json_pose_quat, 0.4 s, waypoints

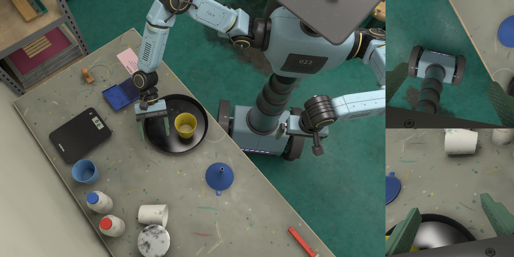R 408 -521 155, 74 22 -63, 31 -95 3, 83. L 420 -40 303, 0 0 -100, 0 -100 0, 110. Camera 811 -337 1298, -36 -4 -93, -12 99 0
{"right": {"position": [0.408, -0.521, 0.155], "rotation": [0.055, -0.891, -0.145, -0.426], "gripper": 0.083}, "left": {"position": [0.420, -0.040, 0.303], "rotation": [0.000, 1.000, 0.000, 0.000], "gripper": 0.110}}

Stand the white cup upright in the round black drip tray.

{"right": {"position": [0.419, -0.510, 0.154], "rotation": [0.053, -0.893, -0.112, -0.432]}}
